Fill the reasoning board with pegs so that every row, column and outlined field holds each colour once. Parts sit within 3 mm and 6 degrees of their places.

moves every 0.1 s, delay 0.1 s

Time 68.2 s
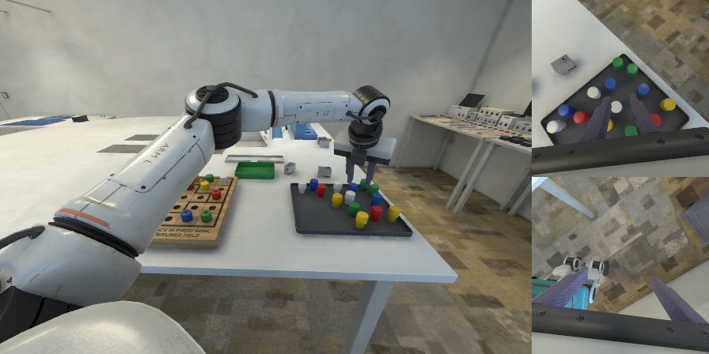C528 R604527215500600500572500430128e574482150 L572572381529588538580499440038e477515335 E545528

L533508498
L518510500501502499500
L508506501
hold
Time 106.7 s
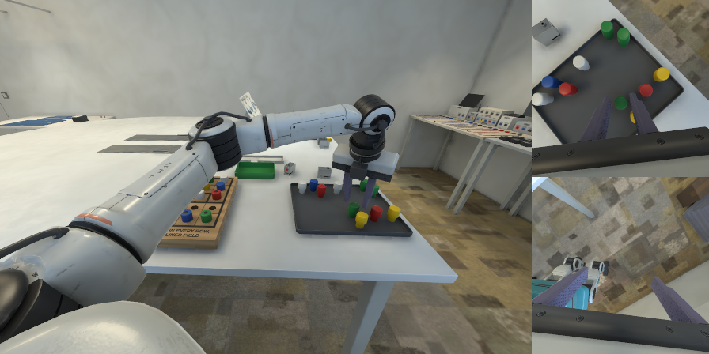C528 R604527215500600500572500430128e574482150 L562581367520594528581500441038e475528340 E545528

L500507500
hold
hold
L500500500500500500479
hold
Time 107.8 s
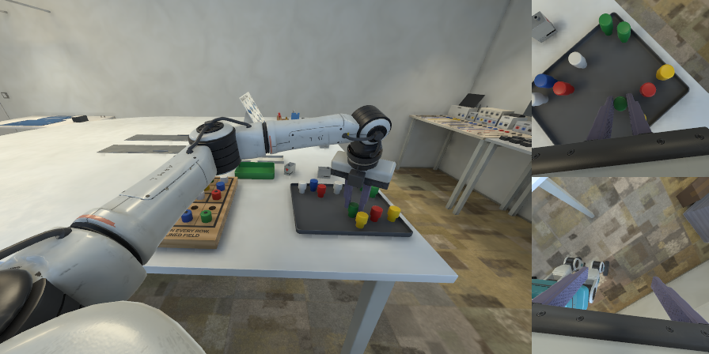C528 R604527215500600500572500430128e574482150 L562584367520594528581500441026e474530340 E545528

L499479500
L491467500500499500500
L479461500500498500500
L461468500500496500500
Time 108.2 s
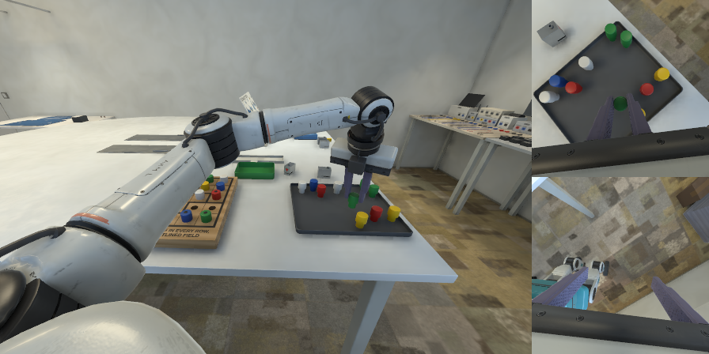C528 R604527215500600500572500430128e574482150 L557571367520594528582500443026e471525340 E545528

L446481501500494500500
L438493502499492500500
L436499502499492501500
L436500501499493501500
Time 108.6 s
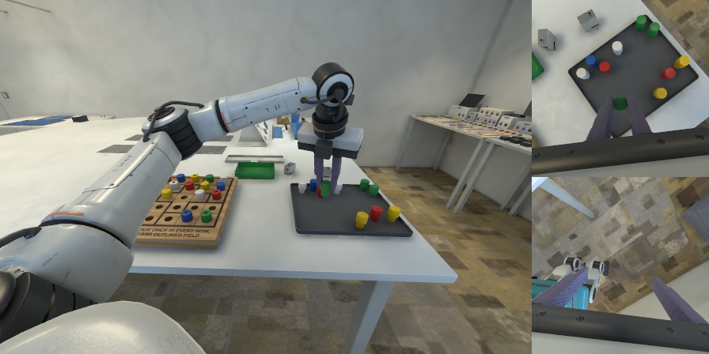C528 R604527215500600500572500430128e574482150 L536566368518594530587500450026e455524343 E545528

L437501500499493501500
L436501501499492501500e447508491
L436501501500492501500e448509487
L436501501500492501500e449512483
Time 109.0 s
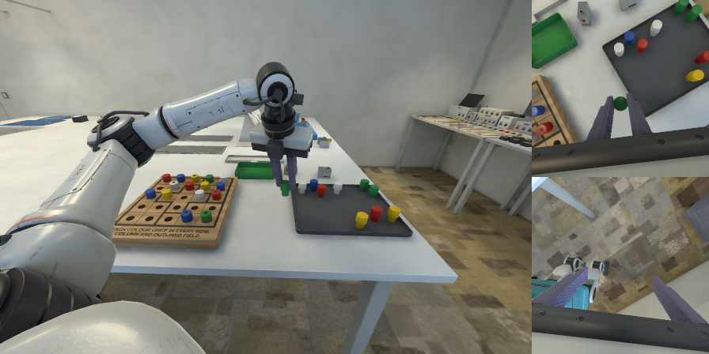C528 R604527215500600500572500430128e574482150 L508566368515594532592499460026e431528341 E545528

L436501501499492501500
L436501501499493501500
L436501501499493501500
L436501501500492501500
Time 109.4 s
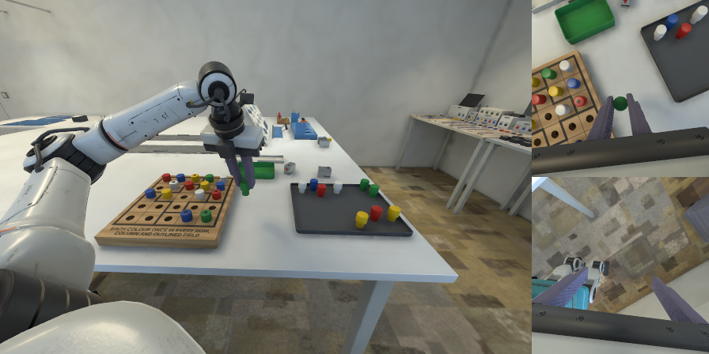C528 R604526215500600500572500430128e574482150 L481566368511594533595500470026e410534332 E545528

L437500501500492500500
L437500501500493501500
L437500501499493501500
L437501501499492501500
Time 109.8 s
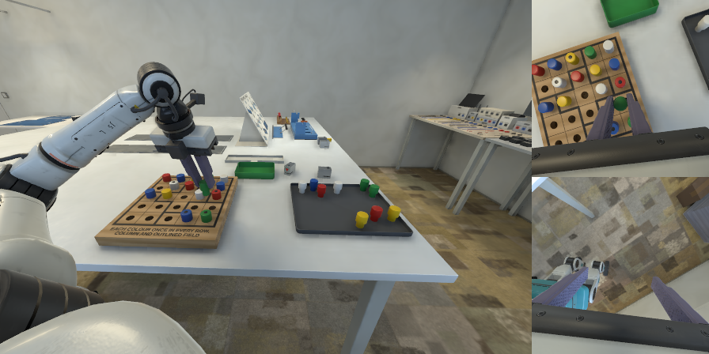C528 R604527215500600500572500430128e574482150 L450566369507594534598499482026e391545315 E545528

L439502501500492501500e476509465
L444503501500493501500e477498463
L453504500500495501500e479493463
L468507500500496500500e486492472
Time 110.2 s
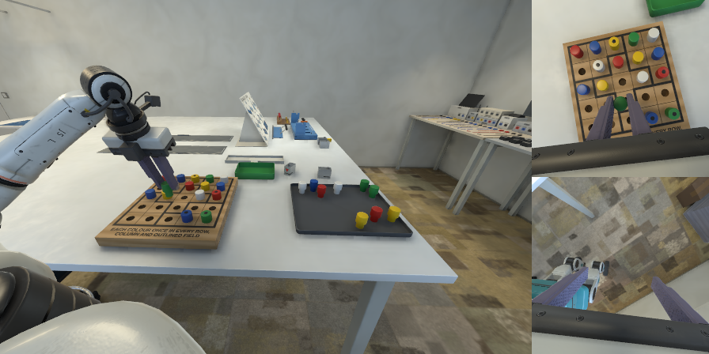C528 R604527215500600500572500430128e574482150 L425568369503594534600500492026e381546300 E545528

L482509501e491493480
L492507501e495497489
Le499498497
L500500500
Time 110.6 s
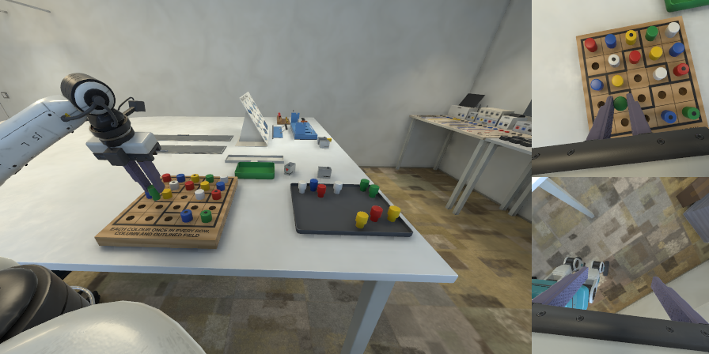C528 R604526215500600500572500430128e574481150 L420570369503594534600500494026e379544294 E545528

hold
L500501500
L500507500e498496495
L500513500e496492490
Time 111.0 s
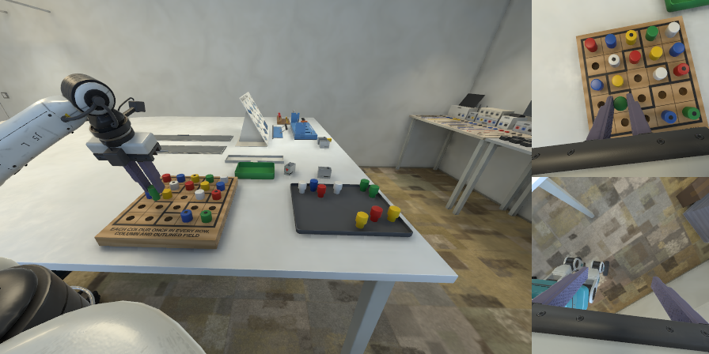C528 R604527215500600500572500430128e574482150 L420571369503594534600500494026e379544294 E545528

L500514500
L500512500501500500500
L500509500
L500506500
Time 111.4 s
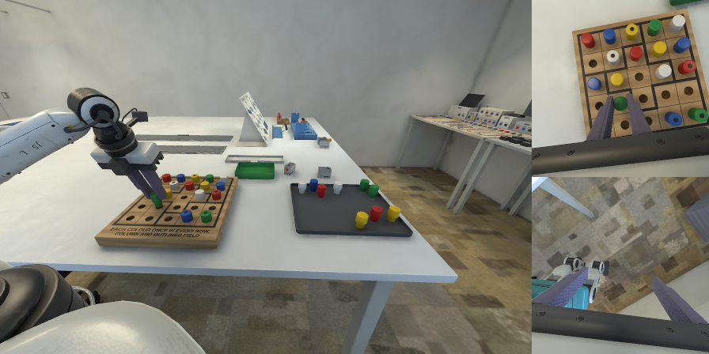C528 R604527215500600500572500430128e574482150 L420577369502594534600500494026e377542290 E545528

L500506500
L500508500
L500510500
L500510500
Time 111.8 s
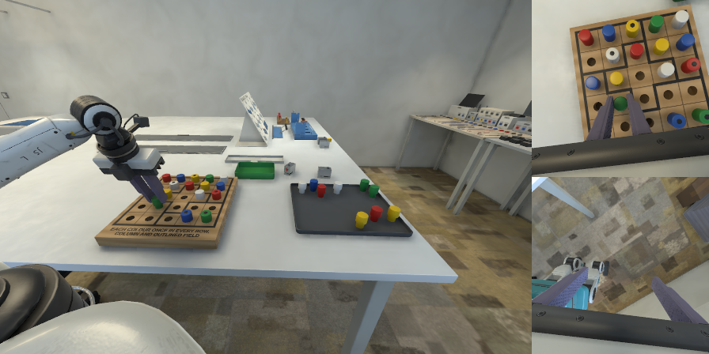C528 R604527215500600500572500430128e574482150 L420580369502594534600500494026e377542289 E545528

L500506500
hold
hold
L500500500500500500512
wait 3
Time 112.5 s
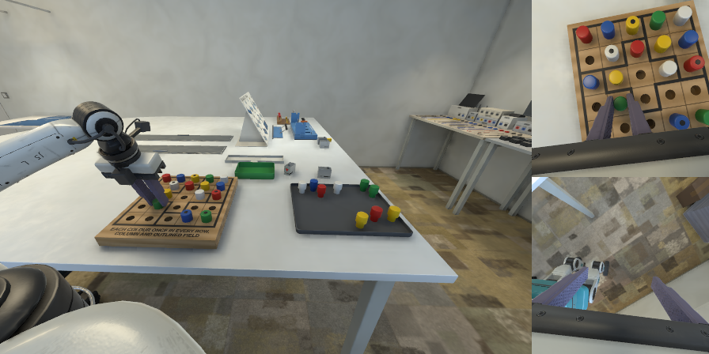C528 R604527215500600500572500430128e574482150 L420582369502594534600500494026e377543288 E545528

hold
hold
L500494500
L500484500
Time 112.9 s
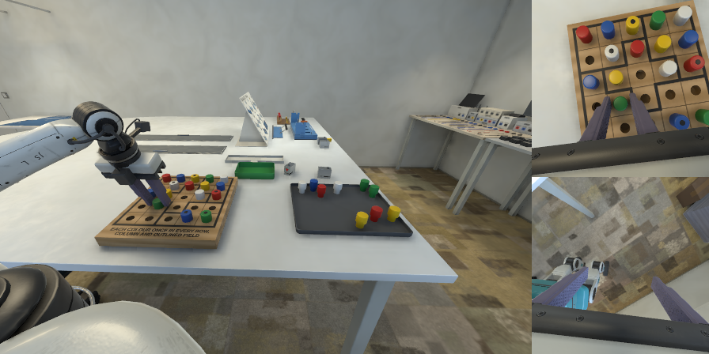C528 R604527215500600500572500430128e574482150 L420582369502594534600500494038e377543288 E545528

L513479503500501500500
L534480508500503500500
L552486512500505500500e518497544
L562493514501507500500e524499548
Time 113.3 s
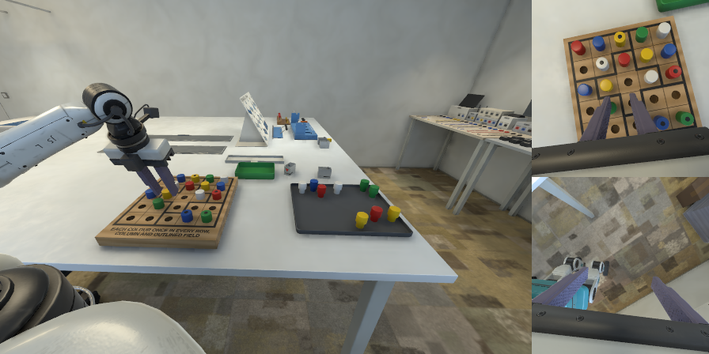C528 R604527215500600500572500430128e574482150 L430573371504594534600500491038e379541296 E545528

L565498514502507500500
L566500514501507499500
L566500514501507499500
L566500514501507499500
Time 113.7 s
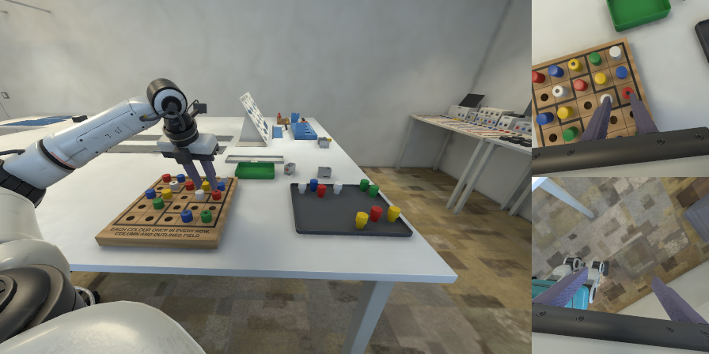C528 R604527215500600500572500430128e574482150 L458572378507593535598500480038e392540317 E545528

L566499515502507499500
L565500515502507499500
L565500514502508499500
L565500514502508499500e551497523
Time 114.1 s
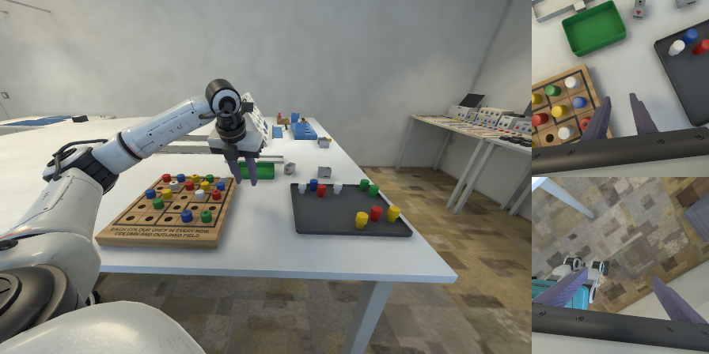C528 R604527215500600500572500430128e574482150 L487572384512593536595500470038e412541334 E545528

L566499514502507499500
L566498514502507499500
L566499515502507499500
L565500515502507499500
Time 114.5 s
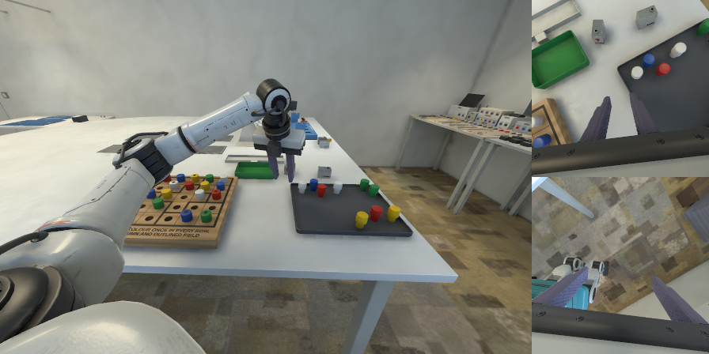C528 R604527215500600500572500430128e574482150 L516572390516592535592500460038e436539343 E545528

L565500515502508499500
L566499515502508499500
L562501515503507499500
L556503513503506499500
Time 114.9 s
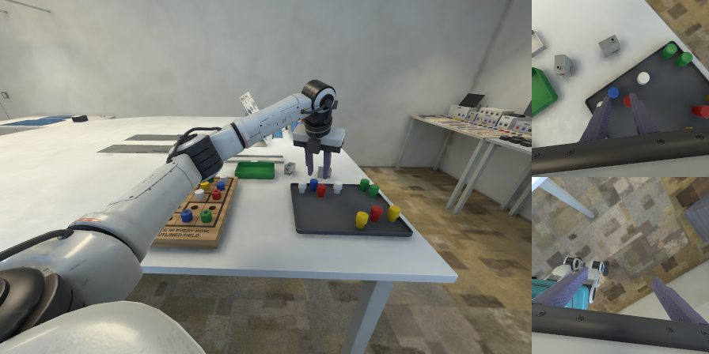C528 R604527215500600500572500430128e574482150 L544572396520592534587500450038e463537344 E545528

L542506511502504499500
L527510507502503498500
L513509505
hold
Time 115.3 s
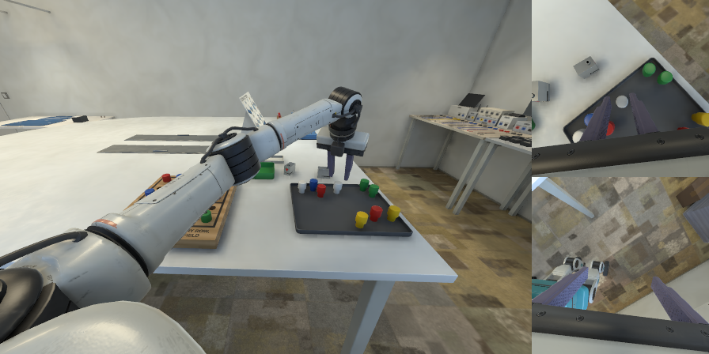C528 R604527215500600500572500430128e574482150 L561576399523591535584500445038e483535338 E545528

L500501502
L500500501500500500500
hold
hold
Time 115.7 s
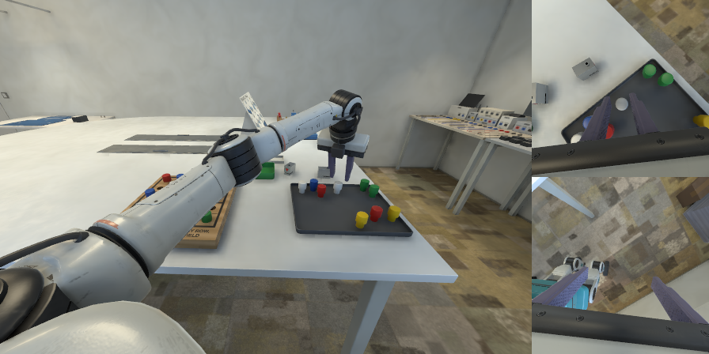C528 R604527215500600500572500430128e574482150 L561576400523591535584500445038e484535338 E545528

hold
L500509500
L500518500
L500519501
L500513501
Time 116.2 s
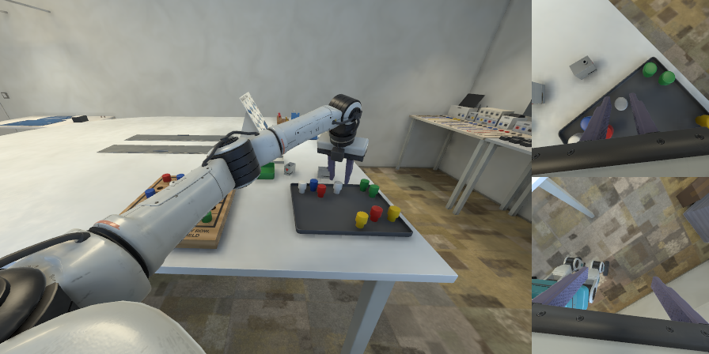C528 R604527215500600500572500430128e574482150 L561580400523591535583500445038e483537338 E545528

L500507500
hold
L500500500
hold
L500500500500500500479
hold
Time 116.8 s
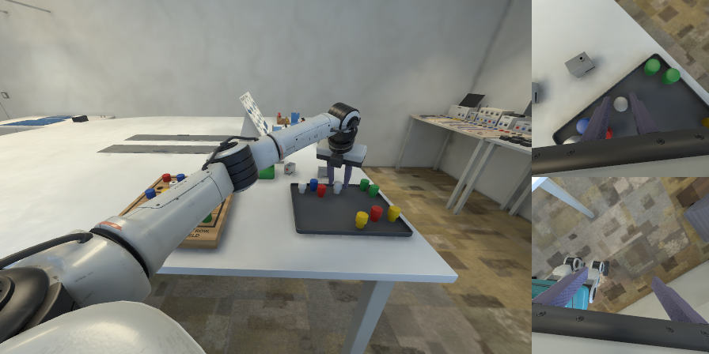C528 R604527215500600500572500430128e574482150 L561584400523591535584500445038e482539338 E545528

hold
hold
hold
hold
L500498500
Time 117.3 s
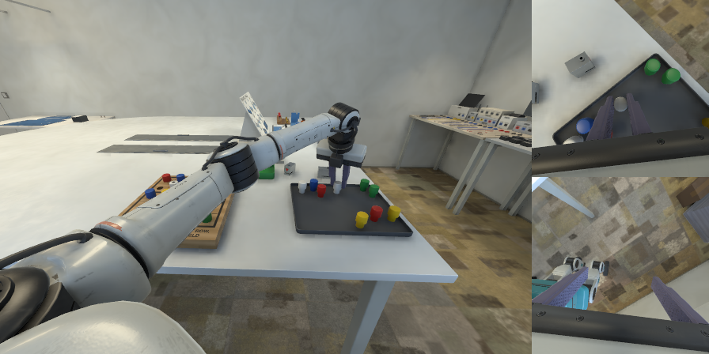C528 R604527215500600500572500430128e574482150 L561584400523591535584500445026e482539338 E545528

L500490500
L499480499
L491467498500499500500
L479460496500497500500
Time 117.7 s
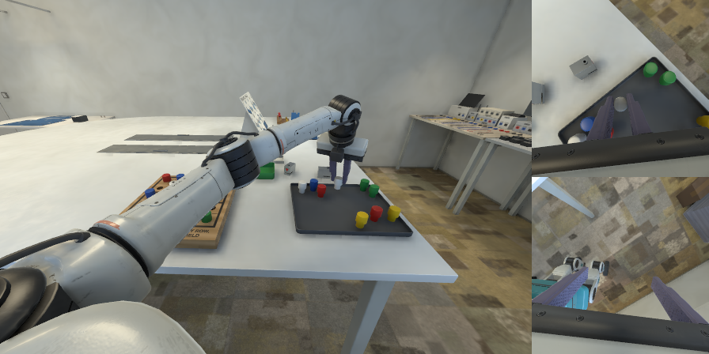C528 R604527215500600500572500430128e574482150 L560578400523591535584500445026e482537338 E545528

L461468493500494500500
L446482490499492500500
L438493489499491500500
L436499488499490501500
